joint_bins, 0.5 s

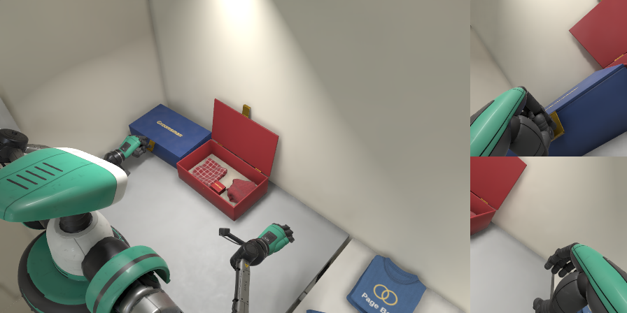R joints 34 104 -39 137 32 -39 76, 475 -319 172, 34 0 -94, 94 0 34, 51, tips 15 14 125, 21 79 126, 4 79 125, -12 79 121, -28 81 109. L joints 70 91 -105 115 -59 -47 142, 515 406 86, 76 5 -65, -65 -4 -76, 0, tips 21 -44 80, 17 -47 124, 6 -43 74, -10 -40 66, -22 -39 60. Torso joints 226. Base. Camera -43 -644 1205, 50 47 -73, 68 -73 -1

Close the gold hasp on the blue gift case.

128 128 128 128 128 128 128 134 128 128 128 128 128 128 128 128 128 128 128 128 128 128 128 127 123 128 122 128 128 129 0 128 128 128 128 127 129 128 128 128 128 128 128 128 128 128 128 128 128 128
